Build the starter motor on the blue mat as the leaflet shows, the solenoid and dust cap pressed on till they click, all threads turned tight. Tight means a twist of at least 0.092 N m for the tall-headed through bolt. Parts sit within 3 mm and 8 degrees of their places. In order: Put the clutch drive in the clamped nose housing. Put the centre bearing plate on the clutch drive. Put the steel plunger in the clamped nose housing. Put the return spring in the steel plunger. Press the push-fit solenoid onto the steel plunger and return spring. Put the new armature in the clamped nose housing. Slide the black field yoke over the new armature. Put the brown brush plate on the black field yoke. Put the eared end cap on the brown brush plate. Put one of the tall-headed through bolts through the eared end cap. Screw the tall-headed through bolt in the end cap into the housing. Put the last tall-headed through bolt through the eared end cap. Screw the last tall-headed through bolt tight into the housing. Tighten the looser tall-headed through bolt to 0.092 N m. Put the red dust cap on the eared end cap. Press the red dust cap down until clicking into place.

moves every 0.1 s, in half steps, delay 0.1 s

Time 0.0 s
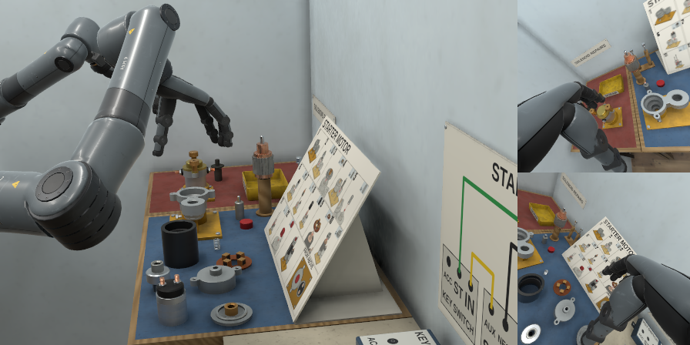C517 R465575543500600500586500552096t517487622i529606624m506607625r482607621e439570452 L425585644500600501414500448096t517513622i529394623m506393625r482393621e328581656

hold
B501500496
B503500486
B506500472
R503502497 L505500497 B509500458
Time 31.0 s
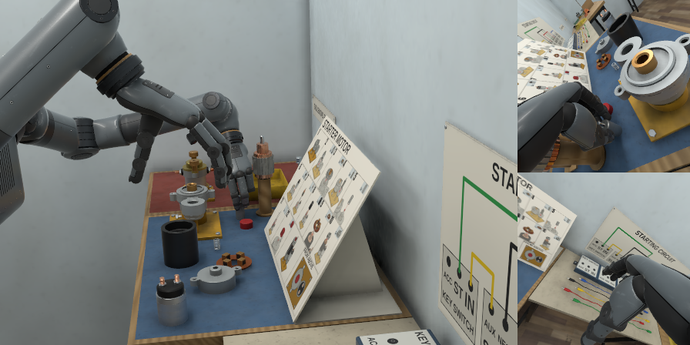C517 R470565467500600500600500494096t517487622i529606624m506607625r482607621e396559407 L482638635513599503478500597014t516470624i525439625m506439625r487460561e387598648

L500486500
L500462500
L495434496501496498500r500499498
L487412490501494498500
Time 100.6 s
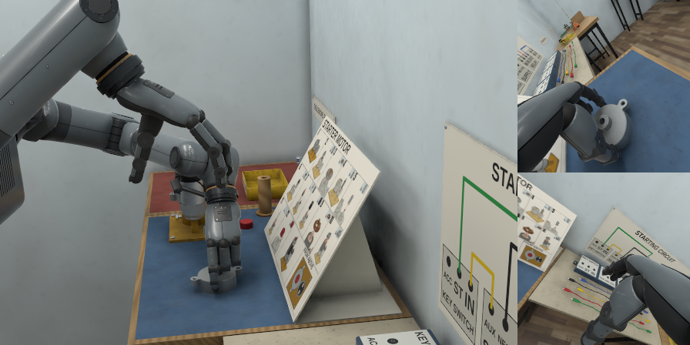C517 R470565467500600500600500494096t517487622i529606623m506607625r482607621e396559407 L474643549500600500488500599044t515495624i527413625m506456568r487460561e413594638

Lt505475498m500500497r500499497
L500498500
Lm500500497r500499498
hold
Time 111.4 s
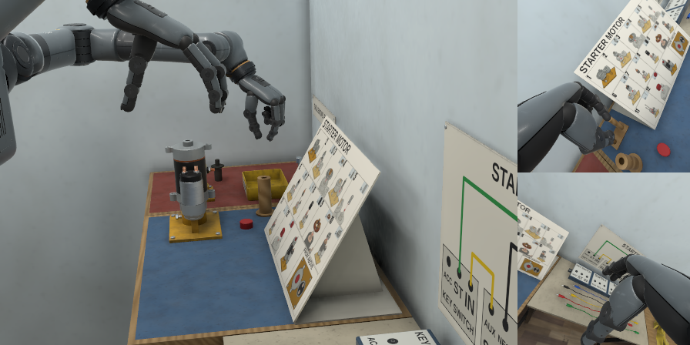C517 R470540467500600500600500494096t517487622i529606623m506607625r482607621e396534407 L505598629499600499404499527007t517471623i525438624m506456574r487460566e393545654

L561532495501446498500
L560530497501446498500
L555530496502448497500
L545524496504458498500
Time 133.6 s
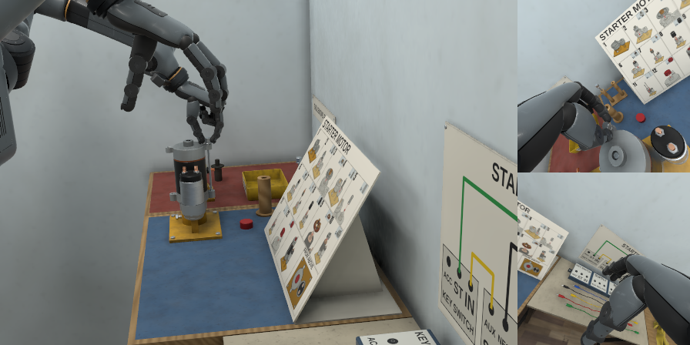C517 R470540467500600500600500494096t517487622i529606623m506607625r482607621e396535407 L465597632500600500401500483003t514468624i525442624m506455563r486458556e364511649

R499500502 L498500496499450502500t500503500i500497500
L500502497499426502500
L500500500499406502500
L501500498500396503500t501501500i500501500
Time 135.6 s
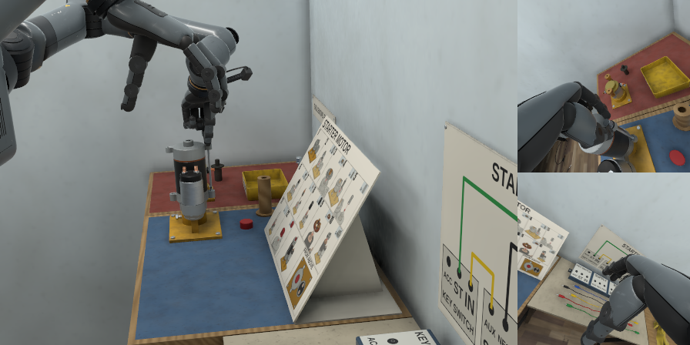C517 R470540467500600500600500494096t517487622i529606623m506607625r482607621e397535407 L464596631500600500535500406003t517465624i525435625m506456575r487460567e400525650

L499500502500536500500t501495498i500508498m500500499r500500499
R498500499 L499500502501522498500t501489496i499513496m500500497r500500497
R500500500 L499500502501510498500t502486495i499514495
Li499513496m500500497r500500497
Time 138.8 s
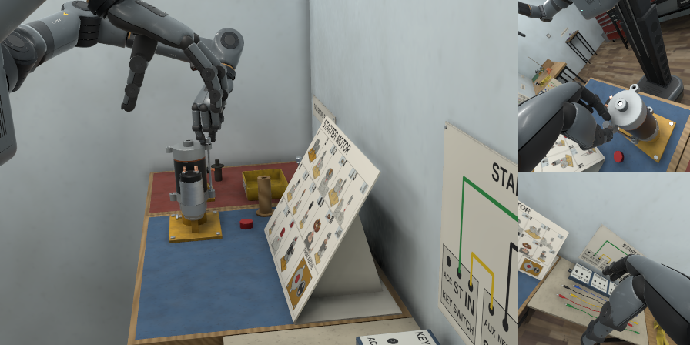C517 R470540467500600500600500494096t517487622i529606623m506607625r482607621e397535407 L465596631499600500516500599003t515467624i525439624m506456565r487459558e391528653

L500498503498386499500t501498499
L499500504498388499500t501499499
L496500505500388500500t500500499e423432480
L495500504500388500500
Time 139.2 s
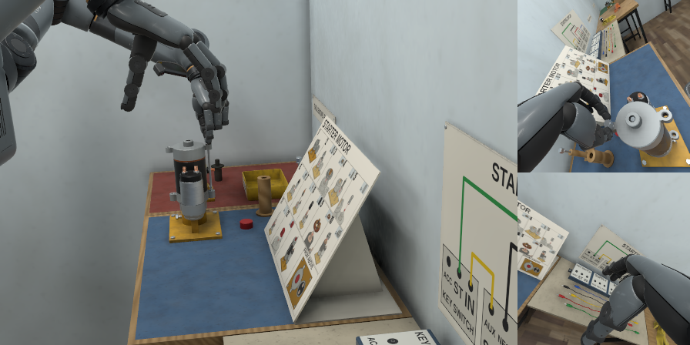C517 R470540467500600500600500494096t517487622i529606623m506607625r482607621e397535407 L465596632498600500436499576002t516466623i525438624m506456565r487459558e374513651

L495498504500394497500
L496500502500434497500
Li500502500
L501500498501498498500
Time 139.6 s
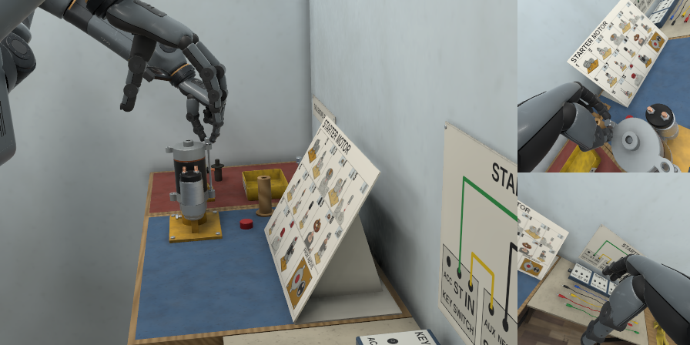C517 R470540467500600500600500494096t517487622i529606623m506607625r482607621e397535407 L465596632500600499406500535002t515466622i525438624m506456565r487459558e368505647

hold
Li500501499
Lt501500501i500499500m500500510r500501509
L497500498500504500500t501498501i500498501
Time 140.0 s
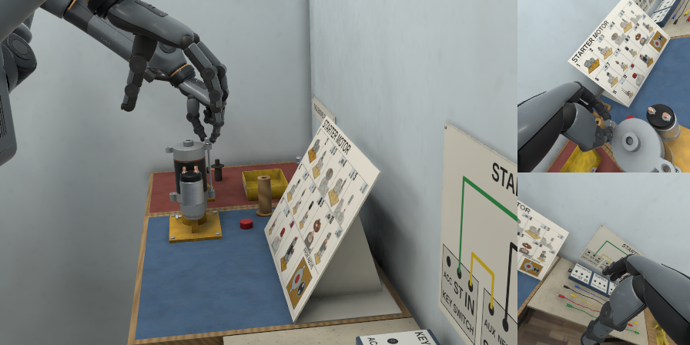C517 R470540467500600500600500494096t517487622i529606623m506607625r482607621e396535407 L465596632500600499406500535002t515466623i525439624m506456567r487459560e368505647

L498502496500506500500i500497501m500500508
L500502497500506500500t501496500
L500500500500512500500t501498499i500503499
L501500498502528501500t501492497i499510497m500500498r500500498
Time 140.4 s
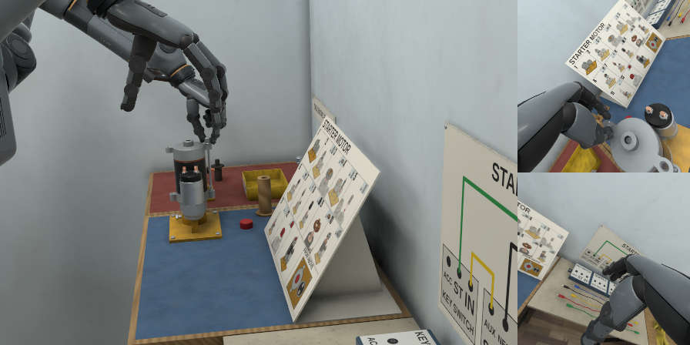C517 R470540467500600500600500494096t517487622i529606623m506607625r482607621e396535407 L465596632500600499409500541002t516465623i525437625m506456575r487460567e368506647

L501500498503548500500t502486495i499516495m500500497r500500497
L502500497501574498500t502484494i499515494
L502500497500594500500t503485495i499514495m500500497r500500497
L501500496502602501500m500500497r500500497
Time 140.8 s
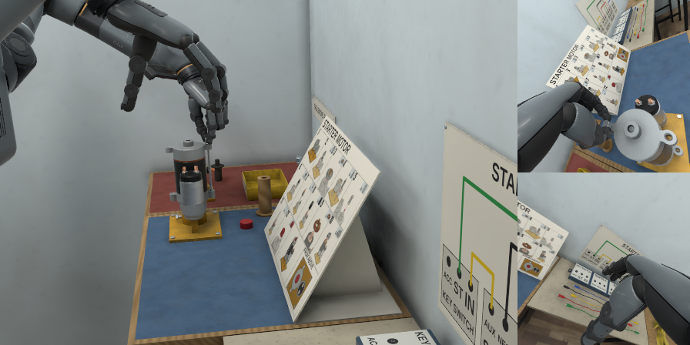C517 R470540467500600500600500494096t517487622i529606623m506607625r482607621e397535407 L465597632500600500442500582000t514463622i525441624m506456572r487460564e375514651

L499500494502604501500t505485495m500500497r500500497
L498500493502606501500m500500497r500500497
L498500493502606501500
L496500492503604500500t506485495m500500497r500500497e577548490
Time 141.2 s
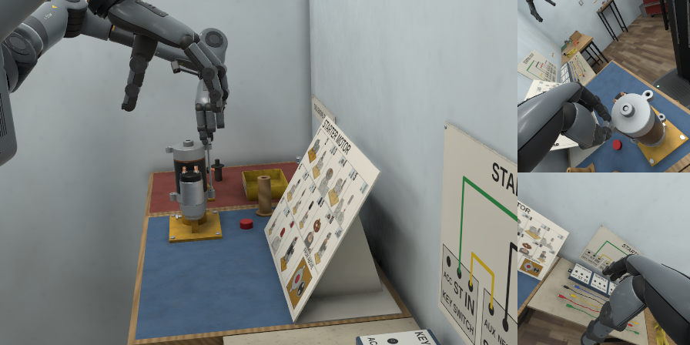C517 R470540467500600500600500494096t517487622i529606623m506607625r482607621e396535407 L465596631501600500519500598000t514464623i525442624m506456568r487460560e391528653

L494500491503604500500e573530482
L493500492503606500500i499511496m500500497r500499498
L492500494503600502500
L494500495503560502500
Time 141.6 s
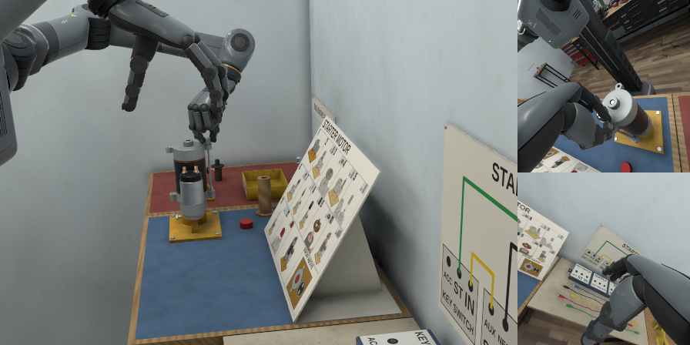C517 R470540467500600500600500494096t517487622i529606623m506607625r482607621e396535407 L465596631501600499583500556000t515465623i524443624m506456565r487459558e405533649

L495500496502520501500i499509496m500499498r500499499
hold
hold
L496500499502496501500t503487496i499507497
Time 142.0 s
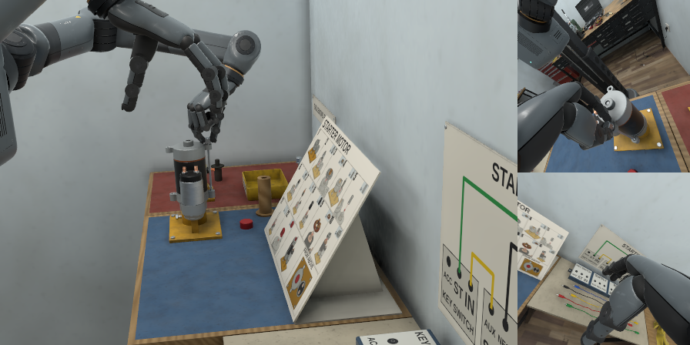C517 R470540467500600500600500494096t517487622i529606623m506607625r482607621e396535407 L465596631500600499587500548000t515466623i524443623m506455563r487458557e406533649

R498500499 L498500499502494501500t501496499i500502499
L498500499502490501500t500501500i500499500m500500501
L497500500501482498500t500502500
L499502502501462498500t500502500i500498500
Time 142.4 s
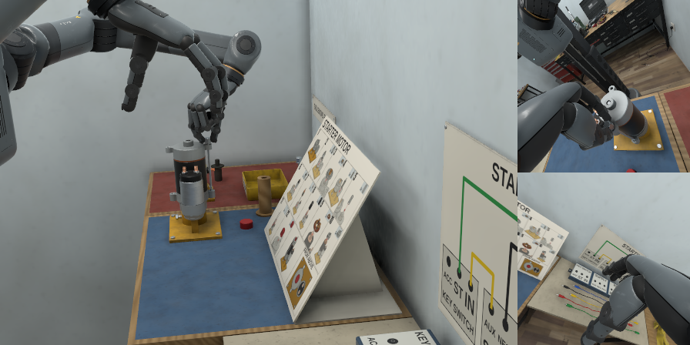C517 R470540467500600500600500494096t517487622i529606623m506607625r482607621e397535407 L465596631500600500583500555003t515467623i525442624m506455564r487458557e405533649

R498500499 L500502500500440500500t500502500i500498500
L500500503499420502500t501502500i500497500
L502498504497406500500i500499500
L501498506498400499500i500501500
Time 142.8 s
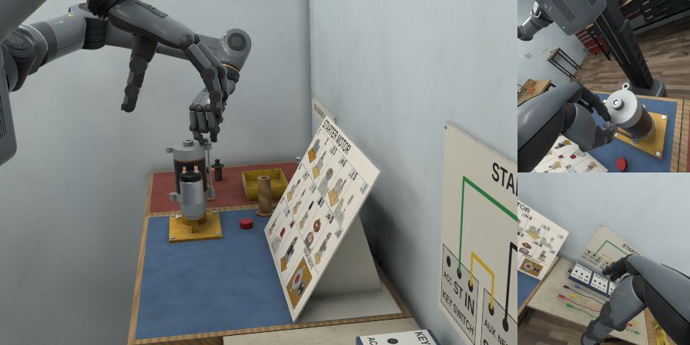C517 R470540467500600500600500494096t517487622i529606623m506607625r482607621e396535407 L465596631500600500541500591006t515470623i525439624m506455564r487458557e396531652

L501498506498396499500t501502500i500500501m500501503r500501503
L499498504497396500500i500499501m500501505r500501505
L499498504497396500500r500501505
L499500504498398499500i500499500m500500503
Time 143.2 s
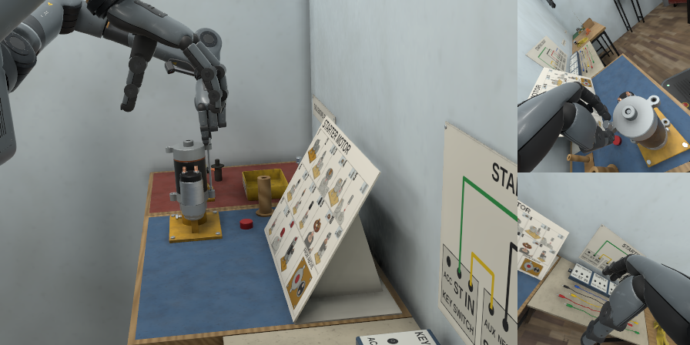C517 R470540467500600500600500494096t517487622i529606623m506607625r482607621e396535407 L465596632499600500456500590008t516472624i525438625m506456569r487459562e380519653

L499500504500398500500i500499500m500500502e434442481
L496500505500398500500
L498498503500404497500
L499498502500442497500m500500502r500501502
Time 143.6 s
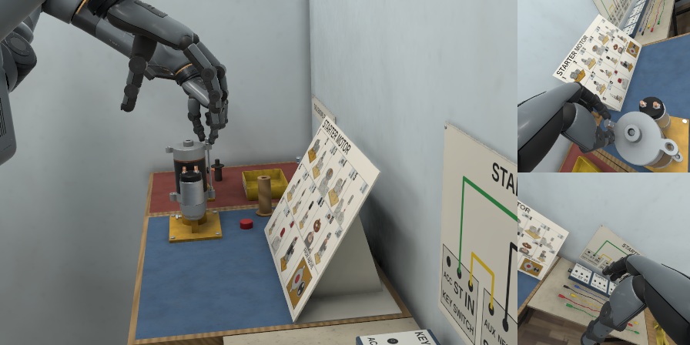C517 R470540467500600500600500494096t517487622i529606623m506607625r482607621e396535407 L465596632500600500408500539008t516472623i525437625m506456570r487459562e369507648

L500498500498480499500
hold
hold
Li500499500m500500501r500500501
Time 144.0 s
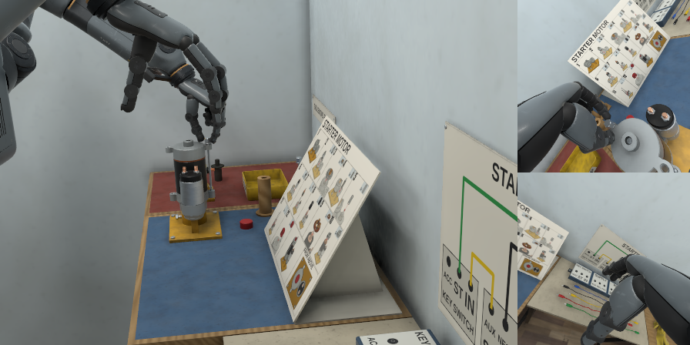C517 R470540467500600500600500494096t517487622i529606623m506607625r482607621e396535407 L465596632500600499406500535008t516472623i525437625m506456572r487460564e368505647

Lm500500502
L500500497501502498500t501495500i500504500m500500503r500500503
L500500497500504500500i500504500r500500502
L501500498500506500500
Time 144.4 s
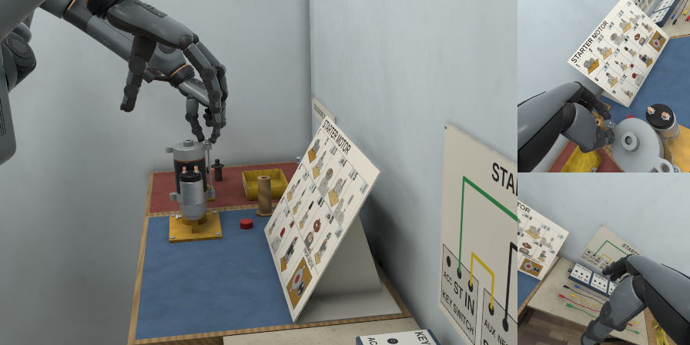C517 R470540467500600500600500494096t517487622i529606623m506607625r482607621e396535407 L465596632500600500407500537004t517469623i525439625m506456574r487460566e368505647

L500500500500508500500t500496500i500499500
L500500500500520500500t500496500i500499500
L500500500500538500500t500496500
L501502498502560501500t500498499i500503499
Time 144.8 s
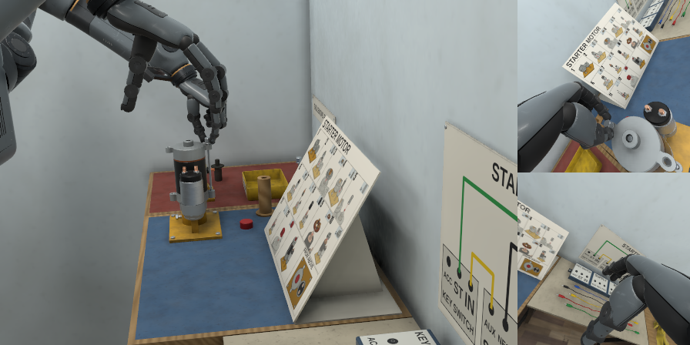C517 R470540467500600500600500494096t517487622i529606623m506607625r482607621e396535407 L465596632500600499414500552001t517465624i525438625m506456575r487460567e369508649

L502502497503584500500t501492497i499509497m500500498r500500498
L502502497501600498500t502487495i499515495m500500497r500500497
L502500497500604500500t502485494i499516494
L501500496502604501500t502485495m500500497r500500497
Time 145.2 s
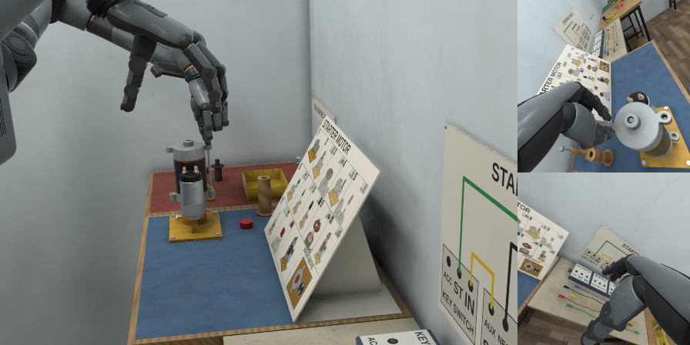C517 R470540467500600500600500494096t517487622i529606623m506607625r482607621e396535407 L465596632501600500469501595000t516464623i525441624m506456572r487460564e380519653

L501500496503606500500m500500497r500500497
L499500494503606500500m500500497
L499500494503604500500t504485495m500500497r500500497
L499500494503606500500e573532479
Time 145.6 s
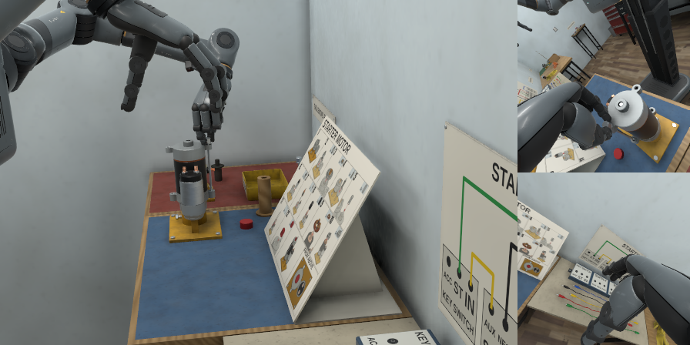C517 R470540467500600500600500494096t517487622i529606623m506607625r482607621e396535407 L465596631501600499547500588000t515464623i524442624m506456569r487460561e397531652

L498500493504606501500t505484494i499512495m500500497r500499497
L498500493504582501500
L498500496502538501500t505484495m500500497r500499498
L498500496
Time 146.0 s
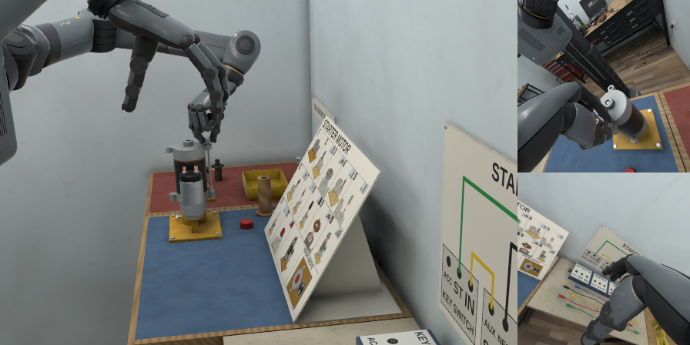C517 R470540467500600500600500494096t517487622i529606623m506607625r482607621e396535407 L465596631500600499587500549000t516465623i524442624m506456566r487459558e406534649

hold
Lt504483494m500499499r500499499
Lt502491498i500506498
L501500496503496500500t500501500i500501500m500500501r500500501
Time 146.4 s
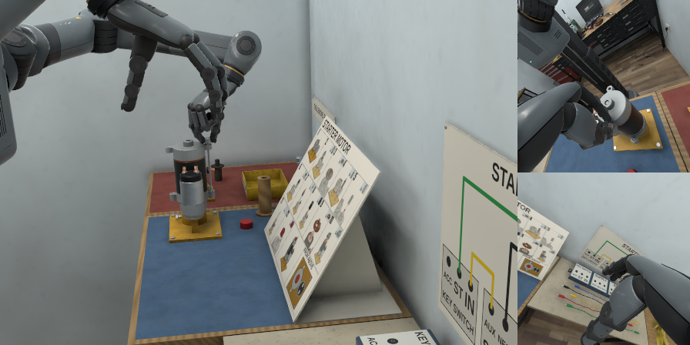C517 R470540467500600500600500494096t517487622i529606623m506607625r482607621e396535407 L465596631500600499587500549000t516465623i524442624m506455564r487458557e406534648

L501500496501492498500i500499500m500501501r500501501
L501500498500488500500t500502500i500499500
L502500501500472500500t500502500i500498500
L502502501500452500500t500502500i500497500
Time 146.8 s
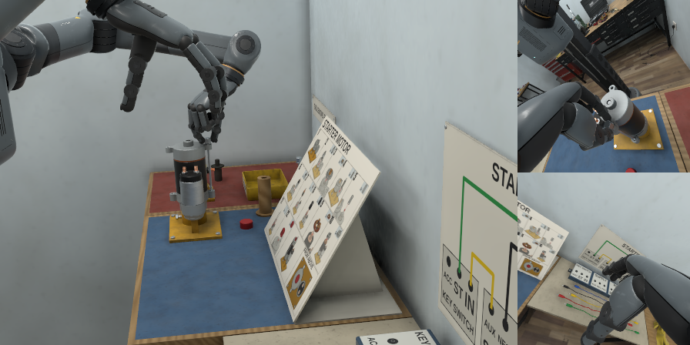C517 R470540467500600500600500494096t517487622i529606623m506607625r482607621e396535407 L466596631500600500581500559003t516468623i525440624m506456565r487459558e405534649

L500500503500430500500
R499498502 L499500504500412500500
R499498502 L498498506497402500500t500502500m500500503r500500502
L498498506497398500500t501502500m500500506r500501505
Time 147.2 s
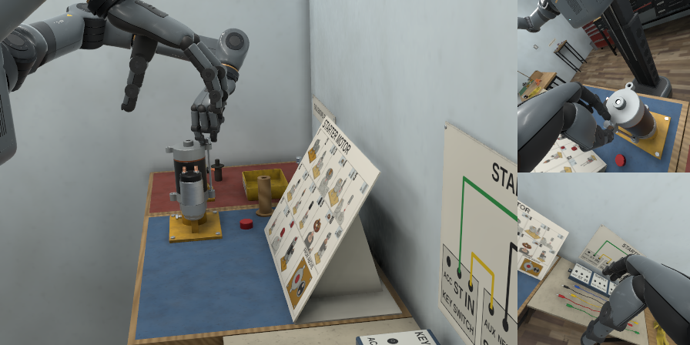C517 R470540467500600500600500494096t517487622i529606623m506607625r482607621e396535407 L466597631500600500531500595006t516469624i525438624m506456565r487459558e394530653

L499498504498398499500i500499501m500500506r500501506
L500498503498398499500m500500506r500500506
R500500497 L499498502498396499500i500499500m500500504r500500504
L498500503498398499500i500499500m500500503e430440483
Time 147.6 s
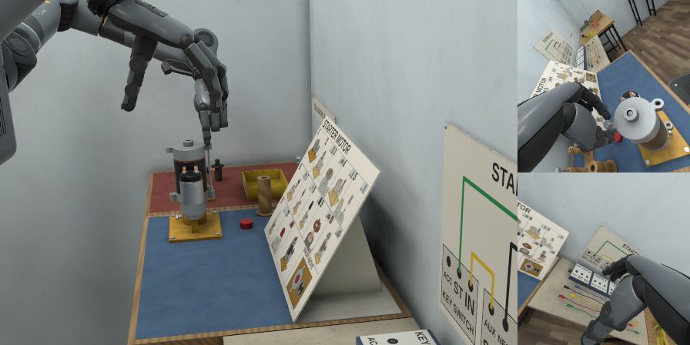C517 R470540467500600500600500494096t517487622i529606623m506607625r482607621e396535407 L466596632500600500455500590008t517471624i525437625m506456573r487460565e378516652

L498500503498398499500
L498498503498398499500r500500501
L496500502498422499500
L500498497500464497500
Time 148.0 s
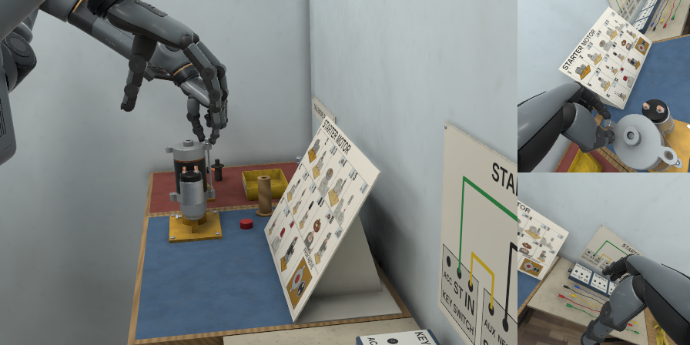C517 R470540467500600500600500494096t517487622i529606623m506607625r482607621e396535407 L465596632500600499408500539008t517471623i525436625m506456574r487460566e368506647

hold
hold
hold
hold
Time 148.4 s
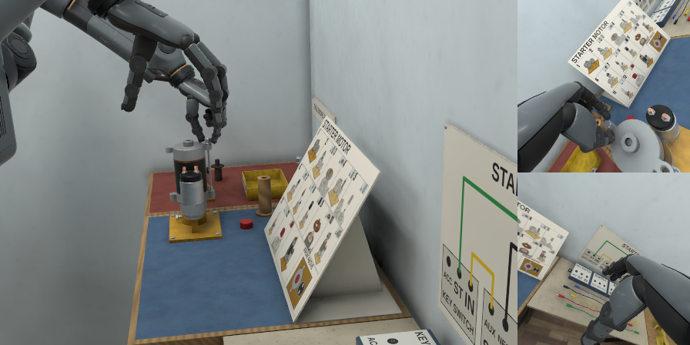C517 R470540467500600500600500494096t517487622i529606623m506607625r482607621e396535407 L465596632501600500406501535008t517471623i525436625m506456574r487460567e368505647

L497500500500502500500t500497500i500503500
L497502500502506501500t500495500i499505500
L500502500502508501500
L502500501500512500500t500496500i499506500
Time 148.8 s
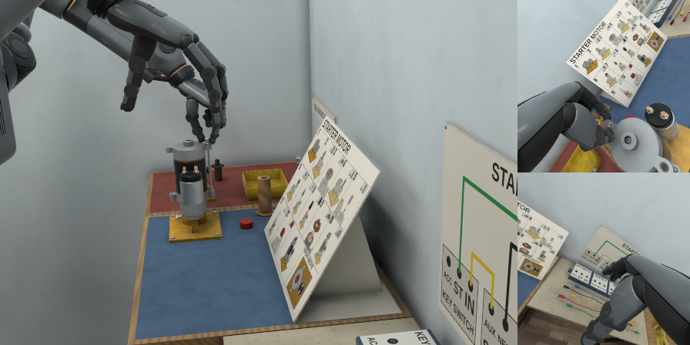C517 R470540467500600500600500494096t517487622i529606623m506607625r482607621e396535407 L465597632500600500408500540002t517467624i525440625m506456574r487460567e368506647

L502500501500528500500t500496500i500500499
L500500500500548500500t500496500i500499499
L501502498500572500500t500497499i499507498
L502500497500594500500t501492497i499514496m500500498r500500498
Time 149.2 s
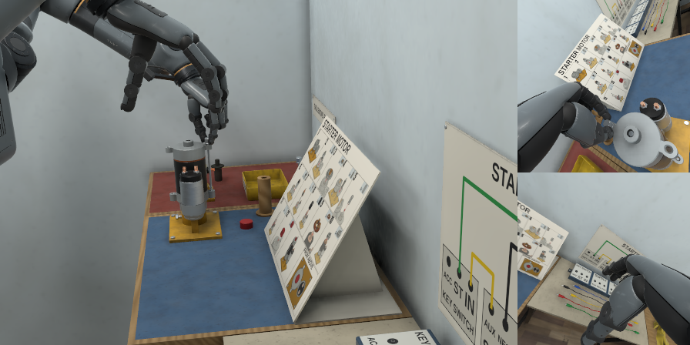C517 R470540467500600500600500494096t517487622i529606623m506607625r482607621e396535407 L465596632500600500434501575000t517465624i525440625m506456574r487460567e372511650

L502500497503604500500t502486494i499520493m500500497r500500497
L502502497503604500500t502484494
L501502498502604501500t503484494m500500497r500500497
L501500498502606501500m500500497r500500497
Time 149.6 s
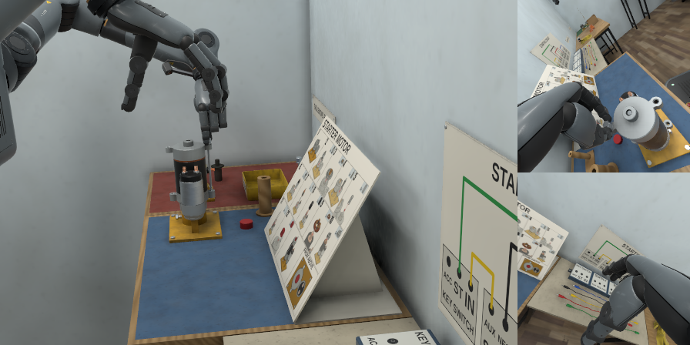C517 R470540467500600500600500494096t517487622i529606623m506607625r482607621e396535407 L465596631501600499499501600000t515465623i524443625m506456571r487460563e387525653

L502500497503604500500m500500497
L501502496503604500500t505484495m500500497r500500497e574534481
L499502494503604500500
L499500494503600500500m500500497r500499497
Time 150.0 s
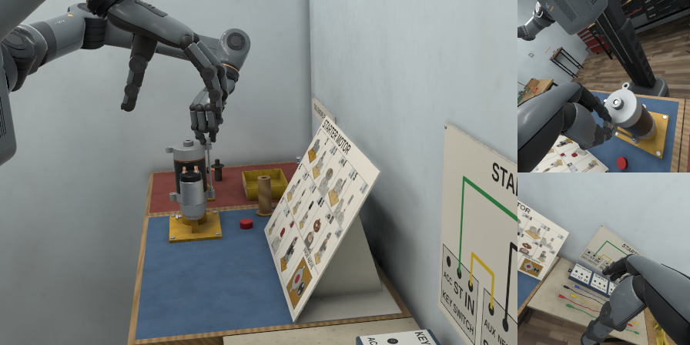C517 R470540467500600500600500494096t517487622i529606623m506607625r482607621e397535407 L465596631500600499571501571000t515465623i524443625m506456567r487460560e403533650

L500500497503562500500
L501500498503520500500m500500497r500499498
hold
hold
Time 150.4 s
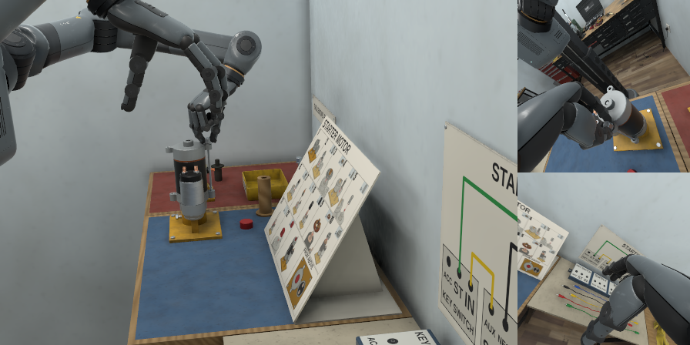C517 R470540467500600500600500494096t517487622i529606623m506607625r482607621e397535407 L465596631500600499587500549000t515465623i524443625m506456564r487459557e407534648

L502502497t504487496i499512496m500499499r500499499
L502500497500496500500t501496499i499504499m500499500r500499500
L504500498500490500500t500501500i500499500m500500501r500500501
L504502498500482500500t500502500r500501501
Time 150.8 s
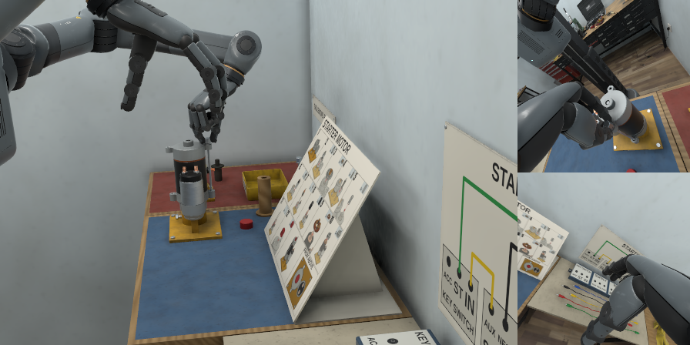C517 R470540467500600500600500494096t517487622i529606623m506607625r482607621e397535407 L465596631500600499586501552001t515466623i525441625m506456564r487458557e407534648

L503502500500462500500t500502500i500499499
L502500501500440500500t500503500i500499499
L500500503500420500500t500504500i500497500m500500502r500500501
L501500506498406499500t501504500i501496500m500501505r500501505
